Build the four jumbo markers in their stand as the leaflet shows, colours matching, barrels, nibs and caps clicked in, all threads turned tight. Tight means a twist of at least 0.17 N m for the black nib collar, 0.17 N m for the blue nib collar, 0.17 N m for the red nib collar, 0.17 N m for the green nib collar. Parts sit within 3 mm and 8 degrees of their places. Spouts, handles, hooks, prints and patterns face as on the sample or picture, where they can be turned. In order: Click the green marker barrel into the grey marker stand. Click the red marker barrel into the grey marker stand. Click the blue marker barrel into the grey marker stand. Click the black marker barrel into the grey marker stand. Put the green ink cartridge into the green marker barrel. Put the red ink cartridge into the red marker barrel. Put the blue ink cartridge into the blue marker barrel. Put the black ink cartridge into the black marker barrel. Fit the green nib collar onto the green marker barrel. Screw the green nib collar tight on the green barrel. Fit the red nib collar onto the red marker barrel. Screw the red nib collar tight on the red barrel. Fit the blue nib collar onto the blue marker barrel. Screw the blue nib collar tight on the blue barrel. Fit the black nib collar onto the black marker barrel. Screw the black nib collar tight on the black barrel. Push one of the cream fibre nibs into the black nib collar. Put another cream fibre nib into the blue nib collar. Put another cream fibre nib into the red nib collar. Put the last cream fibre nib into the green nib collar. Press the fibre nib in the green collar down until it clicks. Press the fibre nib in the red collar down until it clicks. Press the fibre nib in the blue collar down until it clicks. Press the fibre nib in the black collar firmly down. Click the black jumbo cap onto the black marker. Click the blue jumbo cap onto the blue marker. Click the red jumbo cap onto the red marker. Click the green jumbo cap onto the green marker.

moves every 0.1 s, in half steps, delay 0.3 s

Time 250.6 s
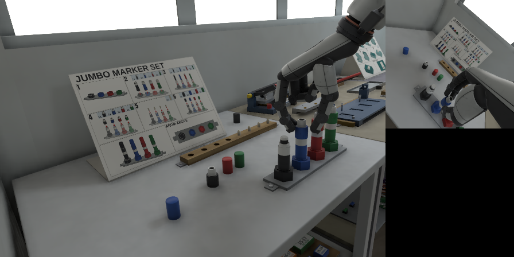C518 R558550389502600501417501556028t522542677i534591678m509592678r486557594l470555585e637466288

R503504502499442502500
R503504502500438500500
R500504503497438500500
R500504503496442499500
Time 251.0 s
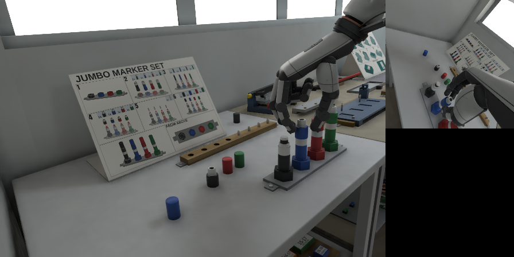C518 R558551389500600501402500521028t522542677i534591678m509592678r486557594l470555585e631464296

R502504501496462499500
R501502498498486499500
R501500498
hold
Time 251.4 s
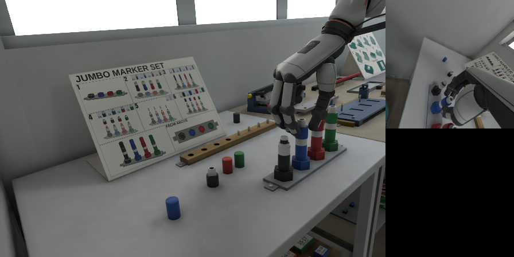C518 R558551390500600501403500477028t522542677i534591678m509592678r486557594l470555585e625463310

Rt500501500i500499500m500497500
Rt500505500i500495500m500494500
Rm500494499
Rt500504500i500495500m500499499
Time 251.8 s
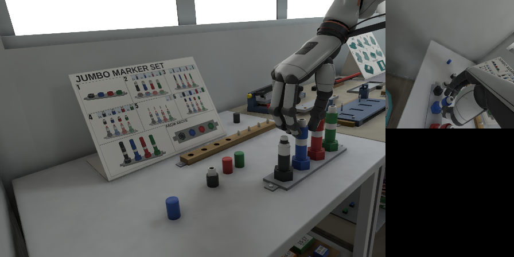C518 R558552390500600501403500474028t522542677i534591678m509592678r486557594l470555585e625463310

Ri500498500m500497499
Rt501516495i498493497m499490496r500500497l500500498
Rt502526491i498488496m499486495r500500496l501500496
Rr500500496
